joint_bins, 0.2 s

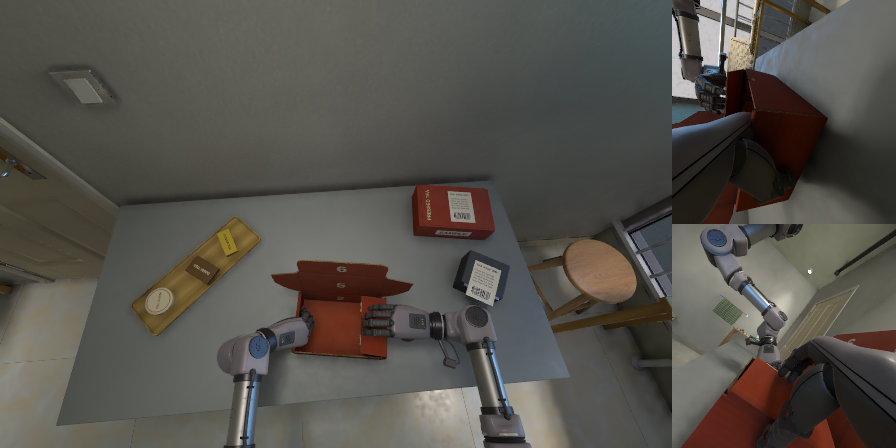R joints -9 13 93 93 -84 -95, 319 -102 104, 5 68 -73, 5 73 68, 75, tips 15 -8 124, 24 81 126, 5 82 125, -14 81 122, -35 79 109. L joints -18 -8 101 41 -62 -128, 357 106 25, 62 -6 -78, 12 99 1, 4, tips 14 -36 123, 21 -56 123, 5 -55 125, -11 -55 121, -30 -55 109. Torso joints 592. Base. Head 0 63. Camera 223 0 905, 45 0 -89, 0 -100 0

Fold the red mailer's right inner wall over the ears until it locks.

129 129 125 130 128 126 185 128 132 129 128 126 128 128 126 128 128 128 128 128 128 128 128 128 128 128 128 128 0 128 128 128 128 128 128 128 128 128 128 128 128 128 128 128 128 128 128 128 128 128
